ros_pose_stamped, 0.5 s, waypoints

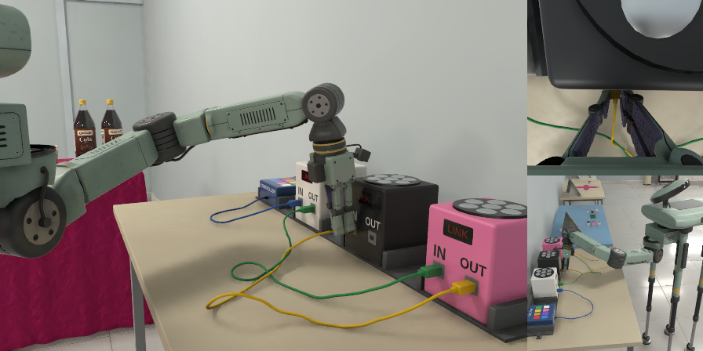R 758 -221 71, 17 -6 -98, -38 -93 0, 16. Base. Camera 8 -753 340, 70 69 -18, 71 -71 0
pose: {position: {x: 0.7582, y: -0.2211, z: 0.0712}, orientation: {x: 0.977, y: -0.192, z: 0.089, w: 0.015}}
gripper: {position: 0.0160}
base: {forward: 0.0000, left: 0.0000, turn_left: 0.000}

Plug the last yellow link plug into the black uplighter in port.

pose: {position: {x: 0.7743, y: -0.2270, z: 0.0715}, orientation: {x: 0.977, y: -0.191, z: 0.096, w: 0.017}}
gripper: {position: 0.0000}
base: {forward: -0.0001, left: 0.0001, turn_left: 0.000}
